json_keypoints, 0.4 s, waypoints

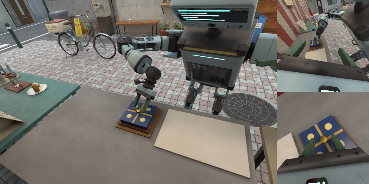R 551 -236 83, 66 -11 -74, -17 -99 -1, 55. L 338 225 347, 11 -97 -23, -90 0 -43, 110. Camera 1006 156 651, -61 -51 -61, -57 81 -11
{"right": {"points": [471.4, -222.8, 172.1, 557.5, -198.5, 83.7, 544.7, -272.6, 82.9]}, "left": {"points": [324.8, 340.9, 374.1, 279.1, 224.9, 318.7, 396.5, 224.8, 374.5]}}

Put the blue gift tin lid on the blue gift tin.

{"right": {"points": [449.2, -219.2, 232.9, 535.1, -194.9, 144.3, 522.4, -269.0, 143.6]}, "left": {"points": [324.6, 340.9, 374.1, 279.0, 224.8, 318.8, 396.4, 224.8, 374.6]}}
